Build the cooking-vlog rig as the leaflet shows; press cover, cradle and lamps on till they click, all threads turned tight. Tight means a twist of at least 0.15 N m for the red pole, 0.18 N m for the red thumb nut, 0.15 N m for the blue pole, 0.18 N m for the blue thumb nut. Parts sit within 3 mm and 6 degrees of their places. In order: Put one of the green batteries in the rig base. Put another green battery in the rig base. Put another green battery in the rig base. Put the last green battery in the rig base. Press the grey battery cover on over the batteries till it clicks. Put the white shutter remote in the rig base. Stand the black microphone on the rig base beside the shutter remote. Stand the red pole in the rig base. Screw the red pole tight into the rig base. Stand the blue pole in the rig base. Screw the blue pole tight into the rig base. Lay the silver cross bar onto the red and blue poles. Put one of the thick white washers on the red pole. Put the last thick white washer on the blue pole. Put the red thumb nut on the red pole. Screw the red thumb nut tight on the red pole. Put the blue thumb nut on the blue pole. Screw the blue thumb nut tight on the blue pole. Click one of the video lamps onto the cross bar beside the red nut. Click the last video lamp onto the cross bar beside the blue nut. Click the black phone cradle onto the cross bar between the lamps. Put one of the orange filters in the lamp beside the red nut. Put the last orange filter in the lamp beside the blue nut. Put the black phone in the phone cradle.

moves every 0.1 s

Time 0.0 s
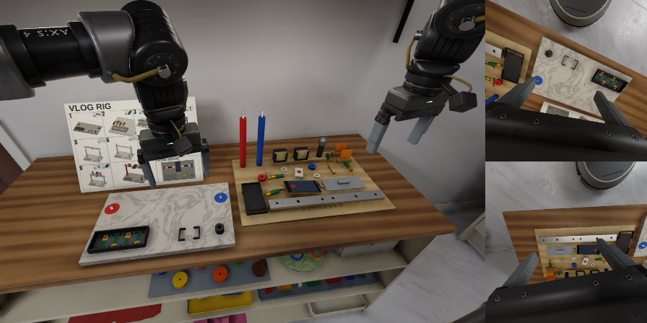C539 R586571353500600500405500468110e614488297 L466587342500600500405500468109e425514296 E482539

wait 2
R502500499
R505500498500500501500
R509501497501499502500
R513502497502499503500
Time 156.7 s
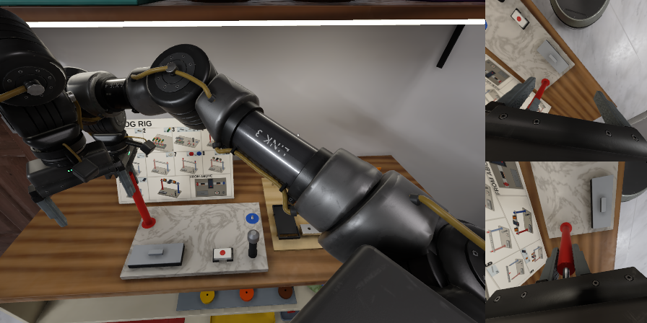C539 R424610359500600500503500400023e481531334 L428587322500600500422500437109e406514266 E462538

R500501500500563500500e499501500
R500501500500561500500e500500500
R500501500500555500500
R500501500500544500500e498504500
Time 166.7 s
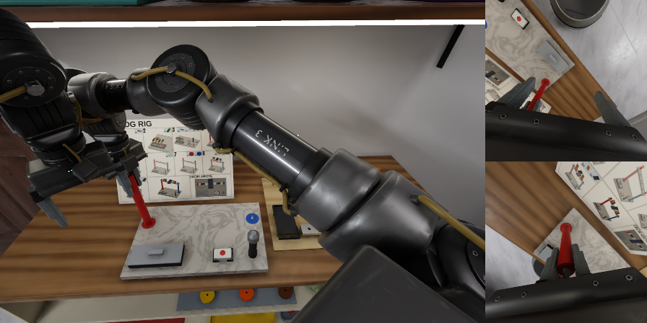C539 R424610359500600500560500580023e481531334 L428587322500600500422500437109e406514266 E462538

R500500500500563500500e500500500
R500500499500562500500e500500500
R500500499500562500500e500501500
R500500499500562500500e500500500
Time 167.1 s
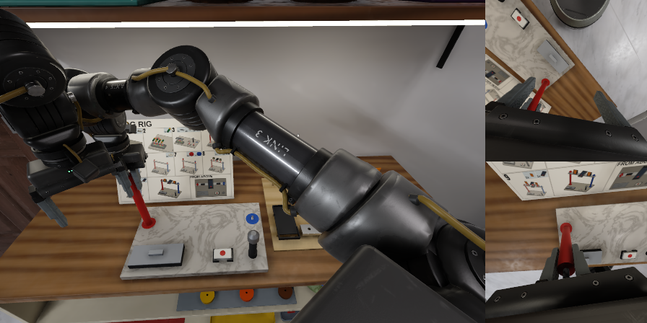C539 R424610359500600500598500521023e481531334 L428587322500600500422500437109e406514266 E462538

R500500499500562500500e501499500
R500500499500562500500
R500500499500561500500e500501500
R500500499500562500500e500499500
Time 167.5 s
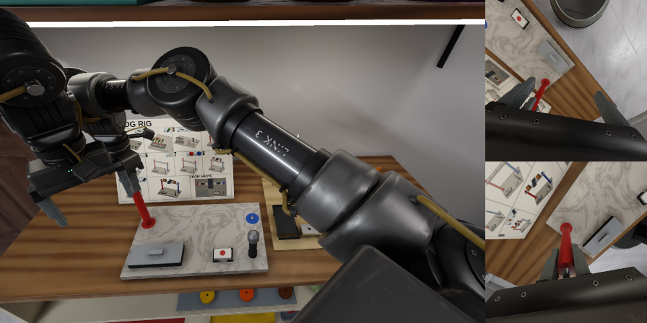C539 R424610359500600500577500436023e481532334 L428587322500600500422500437109e406514266 E462538

R500500499500562500500e501497500
R500500500500563500500e499500499
R500500500500562500500e498501499
R500500500500562500500e500501500
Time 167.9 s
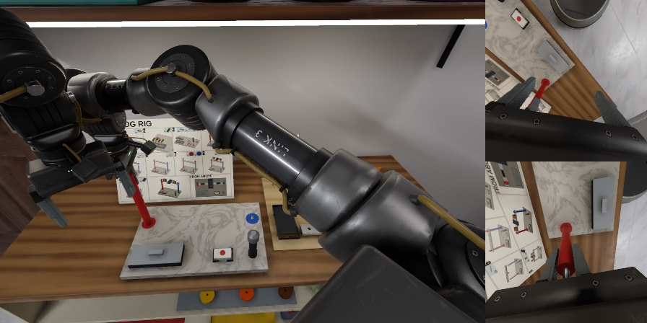C539 R424610359500600500516500401023e481531334 L428587322500600500422500437109e406514266 E462538

R500500500500562500500e500500500
R500500500500560500500e500500500
R500500500500553500500
R500500500500540500510e499501500
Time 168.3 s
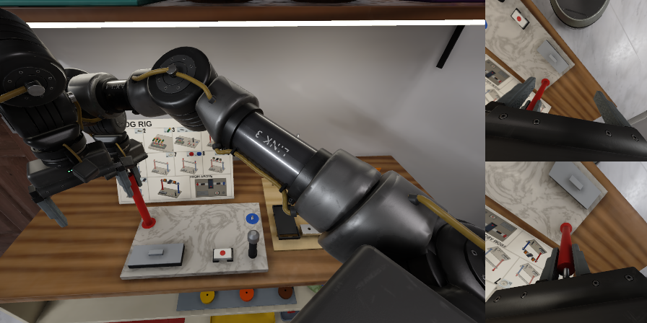C539 R424610359500600500436500423023e481532334 L428587322500600500422500437109e406514266 E462538

R500500500500512500508
R500500500500482500500
R500500499500457500500
R500499499500444500500e501493498
